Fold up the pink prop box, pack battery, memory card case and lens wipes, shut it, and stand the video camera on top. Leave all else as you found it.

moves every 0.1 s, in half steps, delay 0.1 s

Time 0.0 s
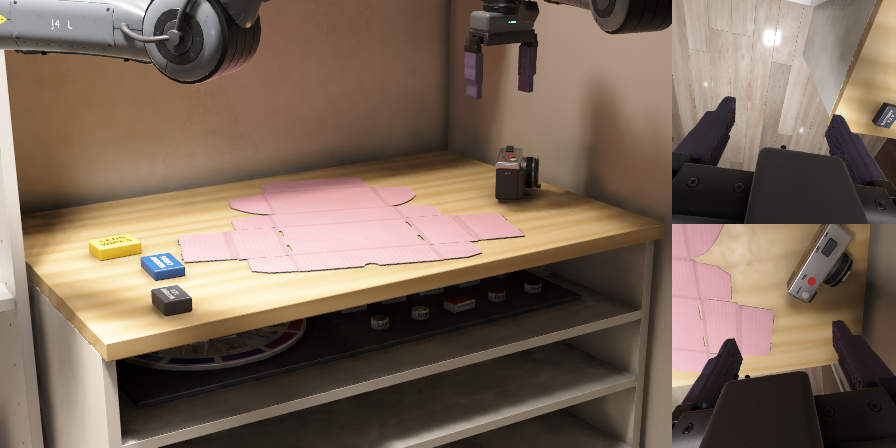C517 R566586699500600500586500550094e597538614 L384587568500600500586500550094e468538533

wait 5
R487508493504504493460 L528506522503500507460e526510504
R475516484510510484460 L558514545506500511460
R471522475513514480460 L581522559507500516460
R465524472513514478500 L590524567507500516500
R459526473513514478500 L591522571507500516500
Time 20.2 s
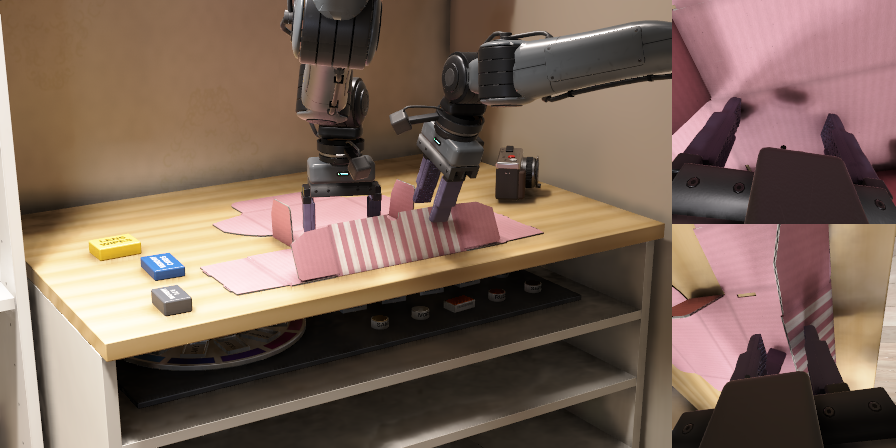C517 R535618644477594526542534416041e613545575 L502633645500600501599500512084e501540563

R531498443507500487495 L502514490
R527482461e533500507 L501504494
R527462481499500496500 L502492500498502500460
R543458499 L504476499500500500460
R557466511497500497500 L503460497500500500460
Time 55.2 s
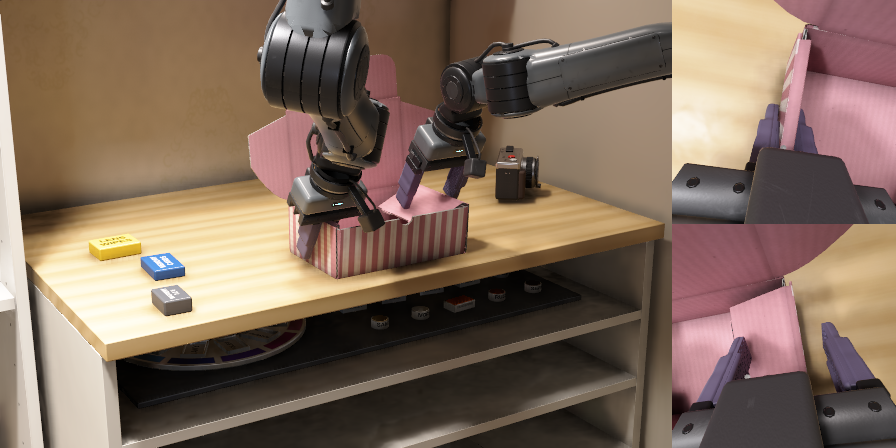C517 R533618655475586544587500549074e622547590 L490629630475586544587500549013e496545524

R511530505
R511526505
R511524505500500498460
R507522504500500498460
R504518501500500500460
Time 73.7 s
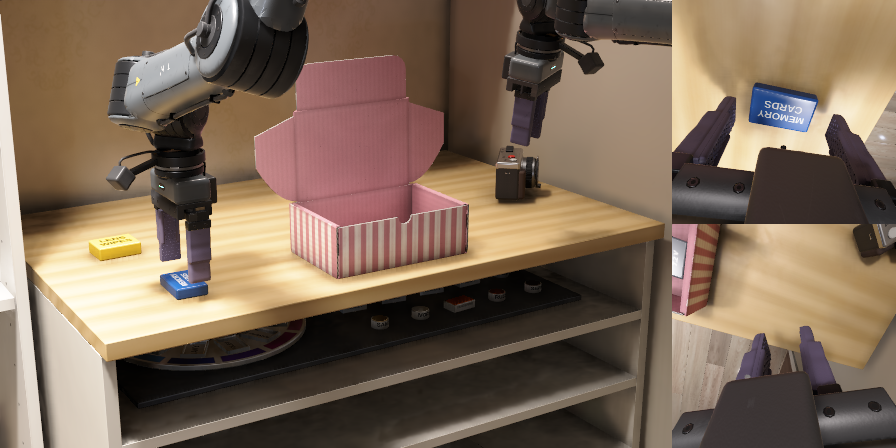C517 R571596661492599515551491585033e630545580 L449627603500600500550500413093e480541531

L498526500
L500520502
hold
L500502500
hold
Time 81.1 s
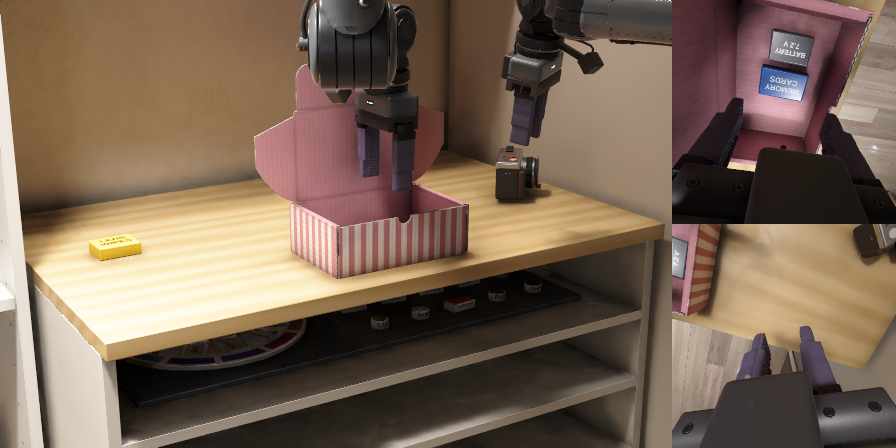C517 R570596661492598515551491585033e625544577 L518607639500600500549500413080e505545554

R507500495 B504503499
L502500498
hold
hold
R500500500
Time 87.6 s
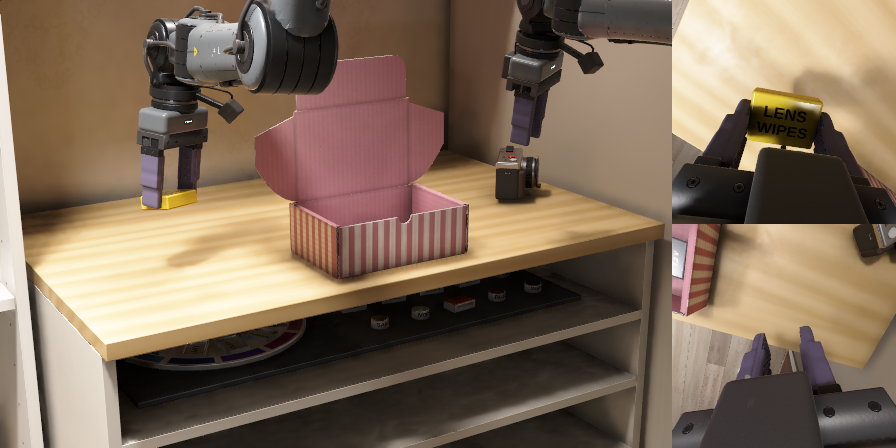C517 R571596661492599515551491585033e624544576 L444609624490599495547510588064e488545546

L604488452494442509500
L608496461500440512500
L612500482503440513500
L613500507507442514500
L607500534513442515500
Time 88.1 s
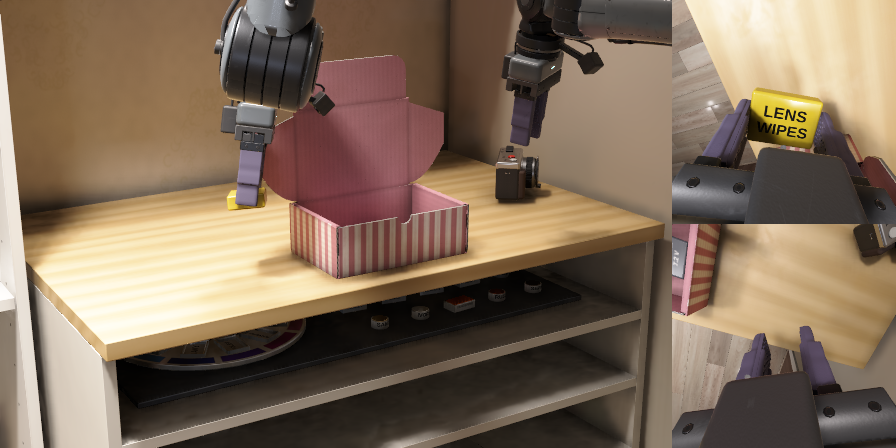C517 R571596660492599515551491585033e624544576 L473606613486598485492514599064e484545534

L599502553516444513500
L595502564513462509500
L588506567507480504500
L564522556504492501500
L537534540
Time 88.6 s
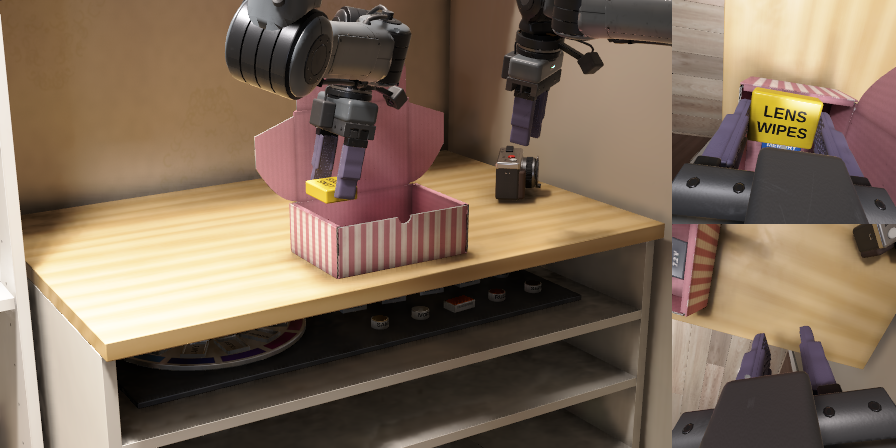C517 R571596661492598515551491585033e624544576 L500606627482598489452501588064e488544551

L514524519
hold
L498500500
hold
L500504500
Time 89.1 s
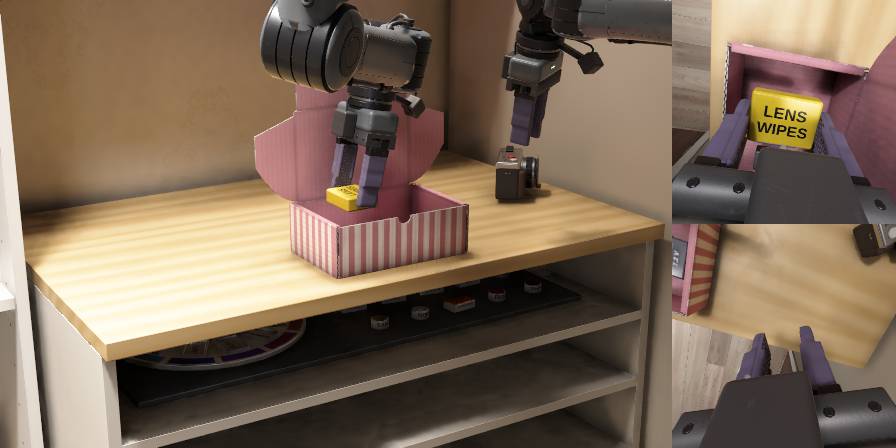C517 R571596661492599515551491585033e624544576 L505611632482598490451500587064e495544556

L498530502
L496560501
L500572498
L502568498
L500552500
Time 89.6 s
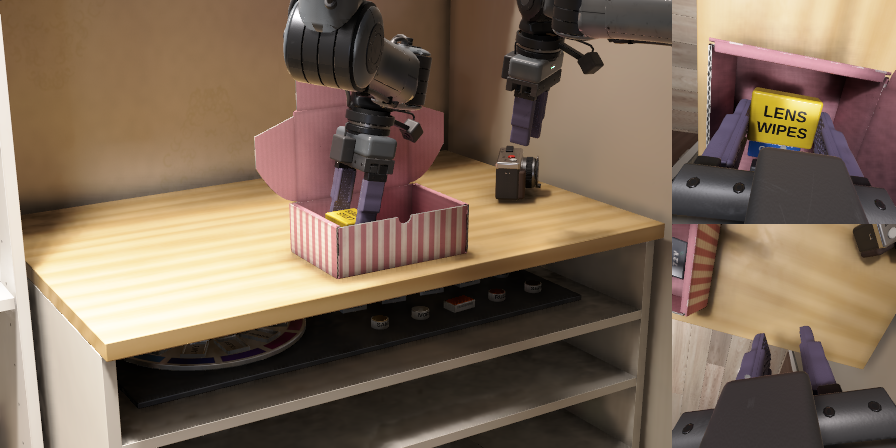C517 R571596661492599515551491585033e624544576 L505622633482598489451501587064e502544556

L500534500
L500518500
L500508500500500500510
hold
hold
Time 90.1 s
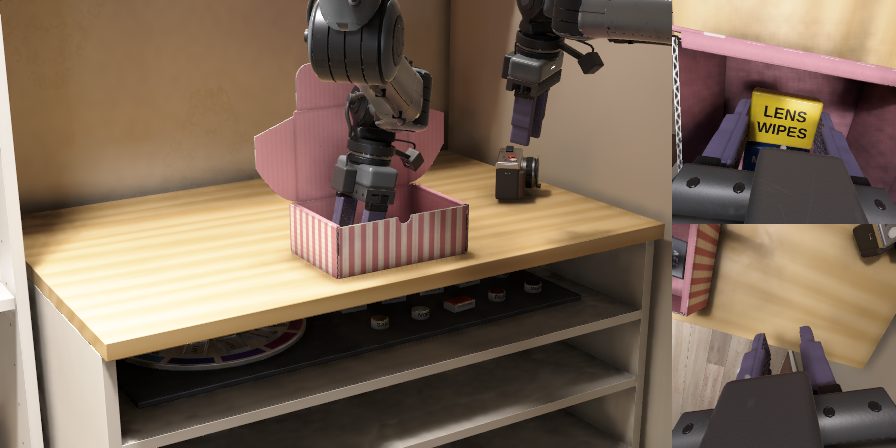C517 R571596661492599515551491585033e624544576 L505631632482598489451500587064e507544558

hold
hold
hold
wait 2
L500472500
L500440500
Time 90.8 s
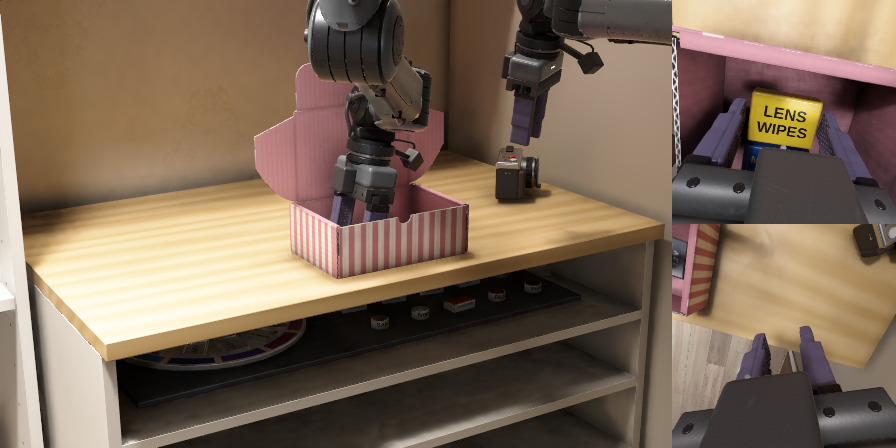C517 R571596661492599515551491585033e624544576 L505631633482598489451500587074e507544558

L498420500
L500414498
L503422496
L502440498
L500466498
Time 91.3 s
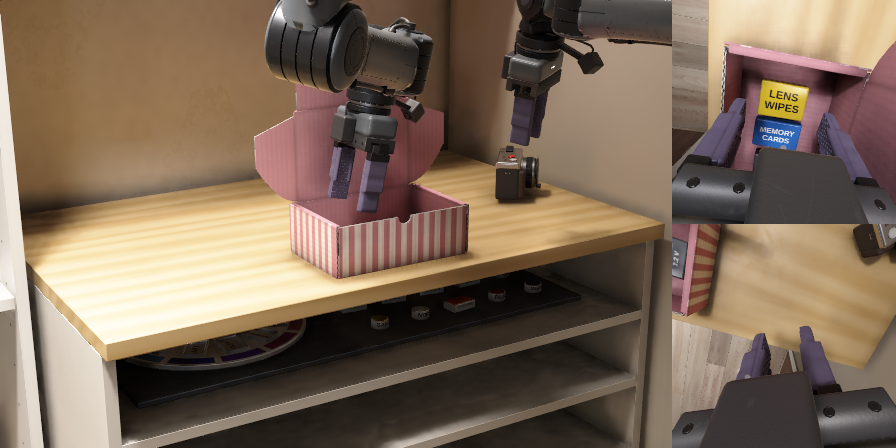C517 R571596661492599515551491585033e624544576 L505611632482598490452500587074e494544556

hold
hold
hold
R479484502509480504500 L492492500500520500500
R463472503517464508500 L486486497500538500500
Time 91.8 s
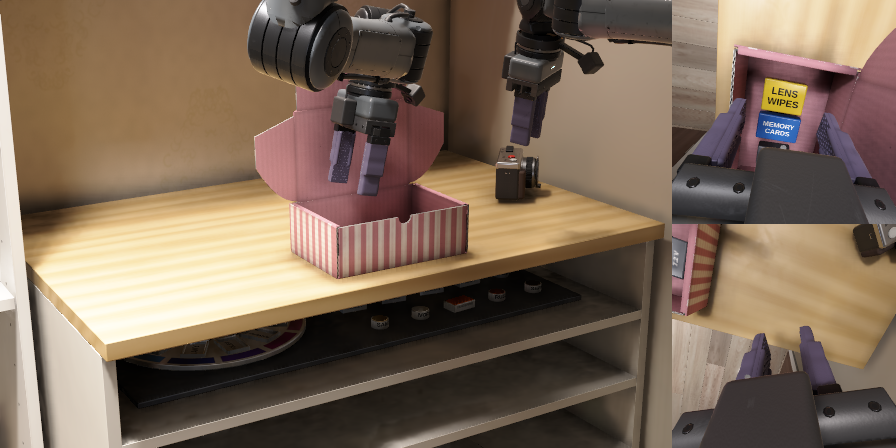C517 R571596661492599515551491585033e624544576 L505607632482598489451500587074e491543556

R471480500513474507500 L489490496500528500500
hold
Le501496516
hold
Le500494522
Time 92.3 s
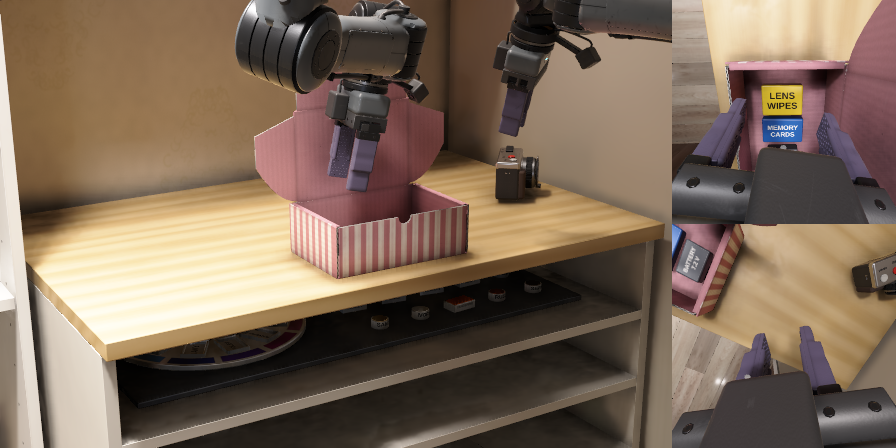C517 R566592661485596522536485592033e623543573 L504605632480598493468500595074e488543555

R488494500502488500500 L496496497498510500460
R461472502512462502500 L488486498498538500500
R438456506514442501500 L478478496498562500500
R429452508507434493500 L475476493498570500500
R431456519497434487500 L476474495498568500500
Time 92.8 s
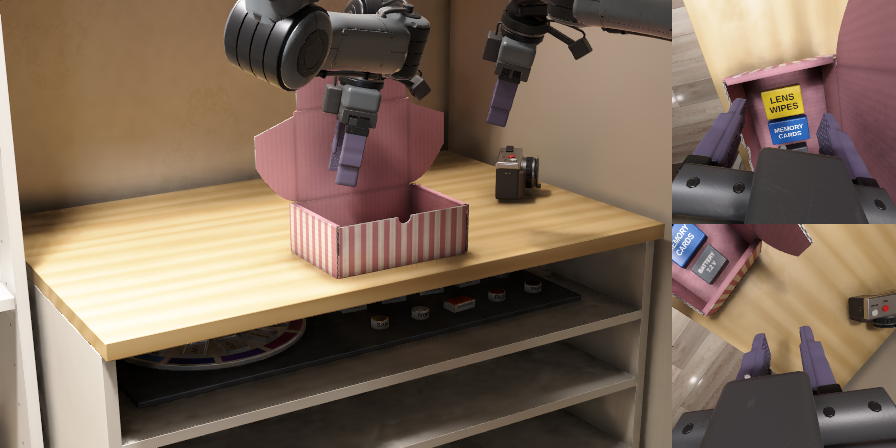C517 R558587662478595523512479597033e618544573 L501602631479598497494502600074e484543554

R432466533483434482500 L476474495498568500500
R437476540475440481500e384500601 L475476495496570499500
R451488541478456485500e427494599 L476476495496570499500
R473498533486474491500e463494572 L480476496498568500500
R491502516493490496500e487496536 L481476492498568500500
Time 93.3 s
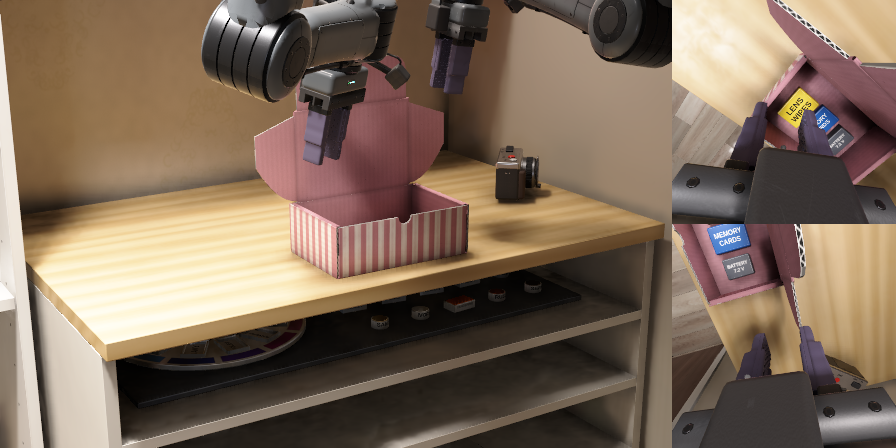C517 R540579670485599498455495589033e592545595 L494595630482598508558504581034e481544541

R497502504498498500500e498498510 L477476493498570500500
L477476493498570498500
L479476494496568499500
R502500500 L478476496498570500500
L476474499498570500500
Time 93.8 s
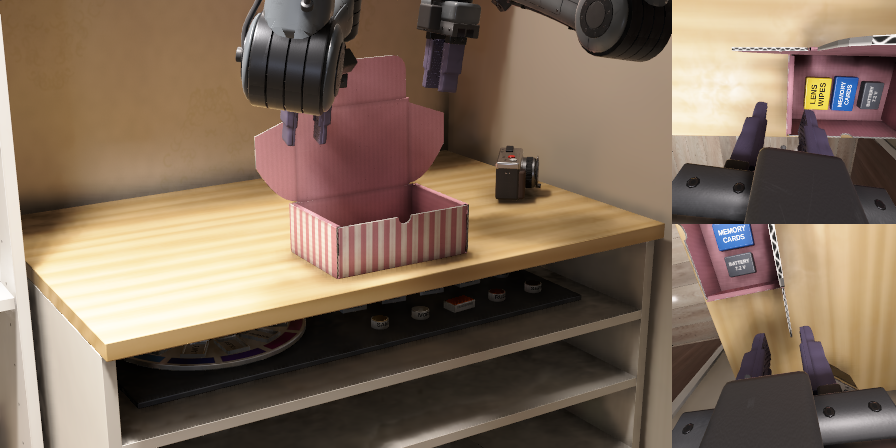C517 R539579672487599494451499587033e590544599 L488588628491598515596504528034e491546531

L476476499498570500500
L473478503498570500500
L474480505498570500500
L474482509498570502500
L473484513498568502500e508498551
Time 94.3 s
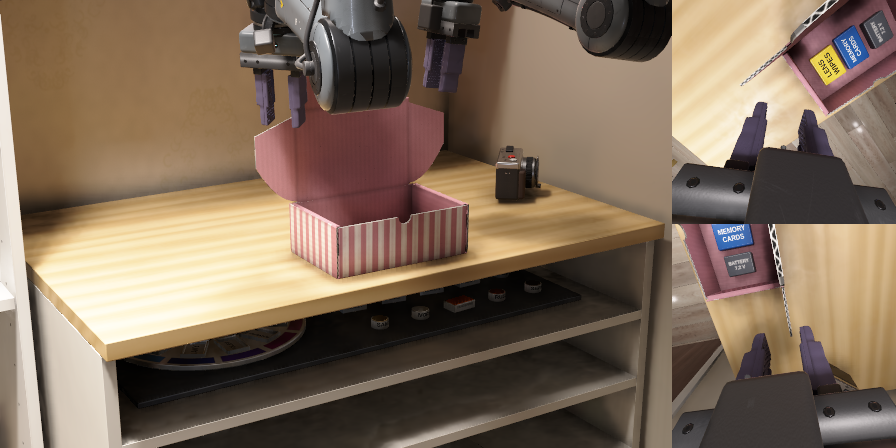C517 R539579672487599494451499587033e590544599 L481581628504599516592503462034e508547536

L474488519498568500500e499496555
L477494524498570500500e500492559
L481498525498558500500
L483500521498530500500
L489502516
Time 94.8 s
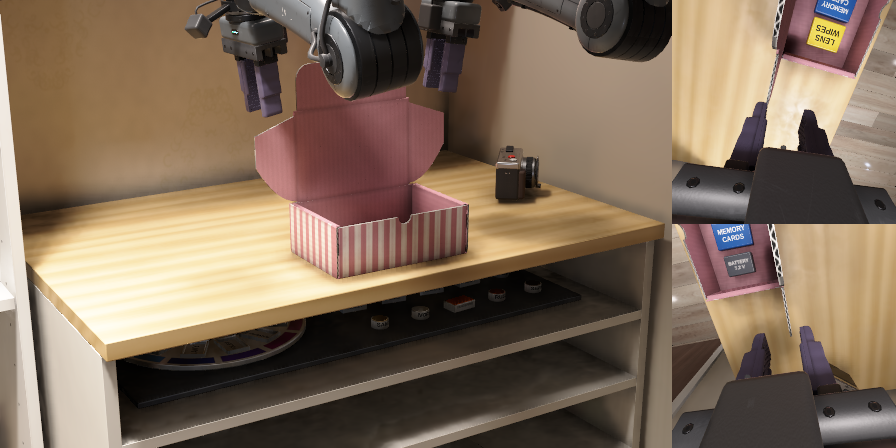C517 R539579672487599494451499587033e590544599 L475579633512599509552501415034e510545551

hold
hold
hold
R499500506496498497500 L499500506498500500500
R500504512495498497500 L500504512495502497500
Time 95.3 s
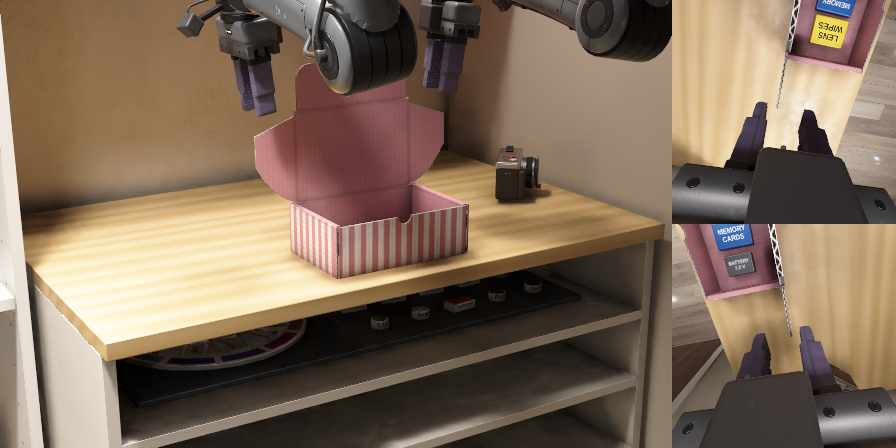C517 R539579672487599494451499587033e590544599 L473579635512599508549501413034e509545553

R496524509496498497500 L504524511
R494548499 L507548506
R498556491 L509556498
R497548493500500500490 L506546501500500500488
R496532499 L504532503
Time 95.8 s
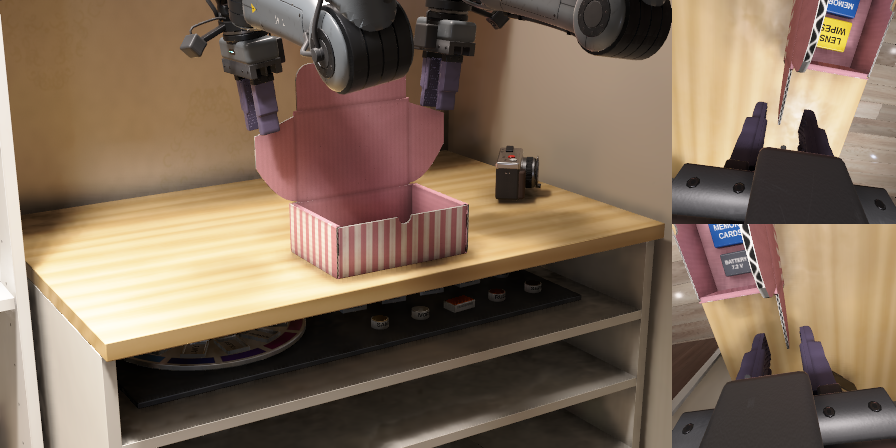C517 R538588673489599491450502586033e590544601 L474588637514599505548498412034e508544554

R496518499502500500468 L502520502502500500466
R498508500
L502502500
hold
hold
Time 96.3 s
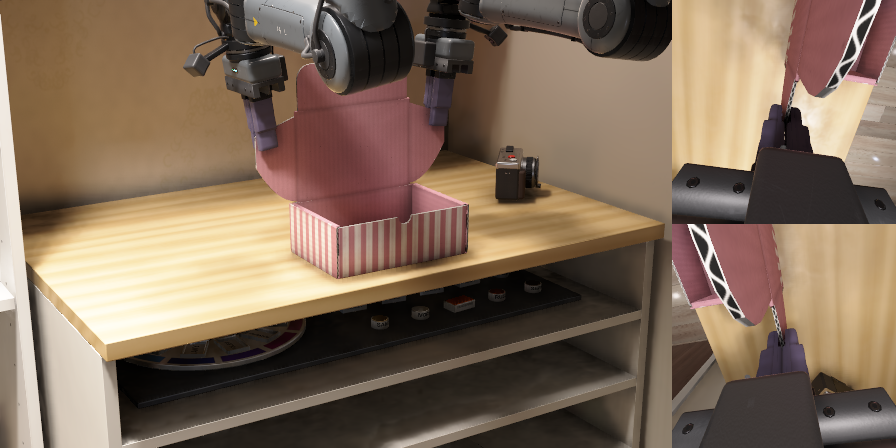C517 R538593673489599492450502586003e591545601 L475593638513599506548498412003e508545554

hold
R500500498500504500500 L500500498498496500500
R504500493500518500500 L506500493498480502500
R505498485500536500500 L509500487500462502500
R507500477500558500500 L516500481498444502500
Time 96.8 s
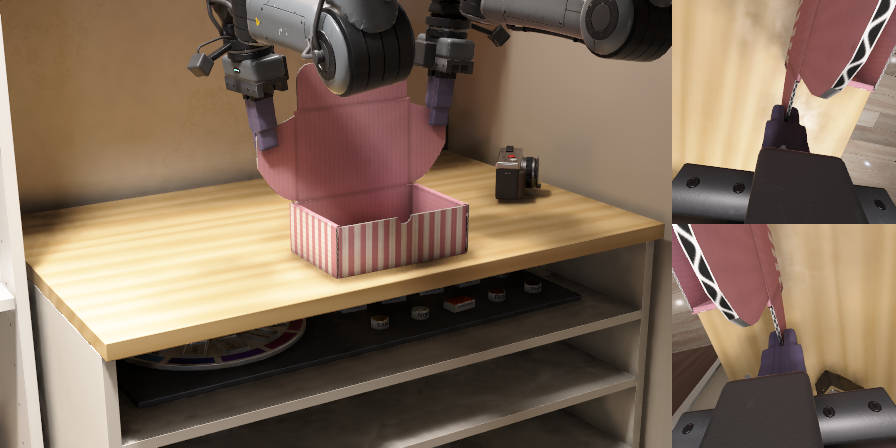C517 R538593672488599493459502591002e592545600 L476593637513599507557498418002e508545552

R506500471500572500500 L522500480498430502500
R501498465500582498500 L528500481498420502500
R497498465500586498500 L532500484498414502500
R489498465500586498500 L535500491498414502500
R484500468500586498500 L535500497498414502500
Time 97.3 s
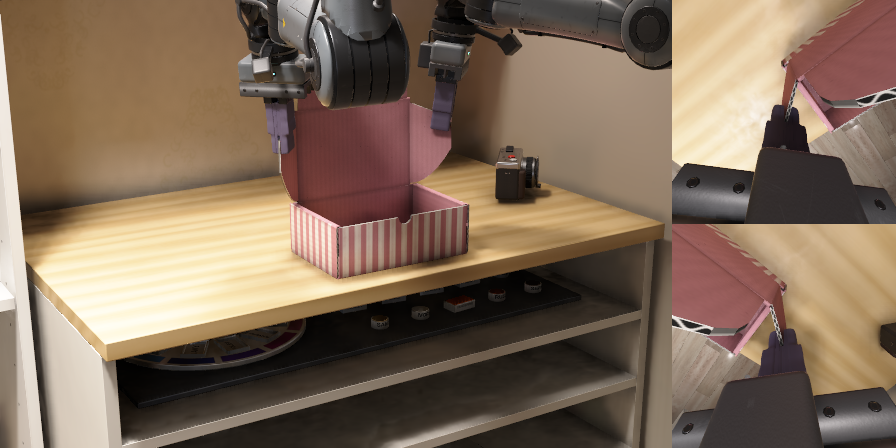C517 R539592663488599503530501595002e603547594 L482593632504599513597499477002e507547540

R479500471500586500500 L534500503498416502500
R477498475502582500500 L533500507498420500500
R477500483500570498500 L529500510498430500500
R480502488502556500500 L523500509502444500500
R493506482514532509500 L517506497513468507500
